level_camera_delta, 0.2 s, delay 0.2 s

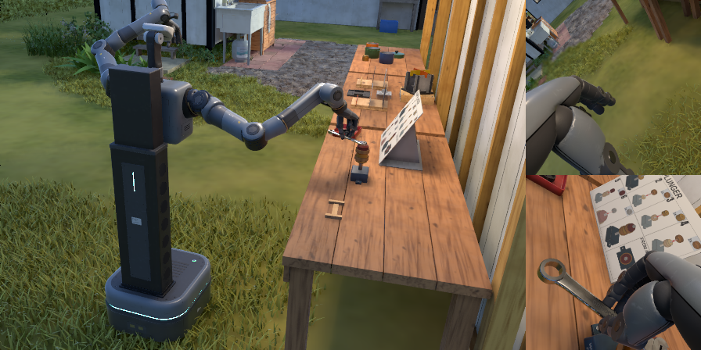R 381 708 2034, 6 100 -8, 80 0 60, 11, tips 17 31 123, 25 59 124, 6 59 124, -14 43 56. L -446 465 2686, 0 100 0, -31 0 -95, 96, tips 17 13 122, 29 -106 123, 6 -107 125, -18 -107 121. Base. Camera 1719, 2 41 91, 100 -4 0

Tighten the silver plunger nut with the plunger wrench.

R510500507500510501489t506538481i498480491m500485492r500500500 L501501501500500500500 B500500500
